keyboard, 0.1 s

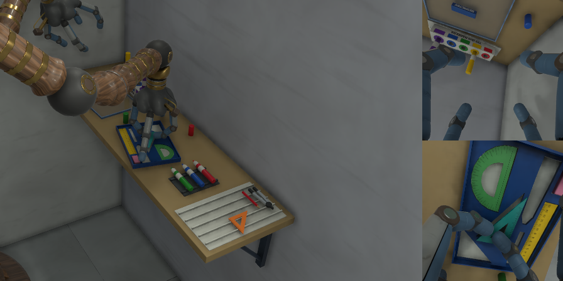R -78 990 1406, -1 100 -5, -99 0 14, 5, tips 0 -12 163, 136 0 166, 0 12 163, -138 0 164. L -351 796 1693, 43 81 40, -85 51 -13, 115, tips 0 67 179, 67 0 179, 0 -67 179, -67 0 179. Camera 1770, 6 57 82, 99 -11 0

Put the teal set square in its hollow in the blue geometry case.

R> d1 f2 s1 x4
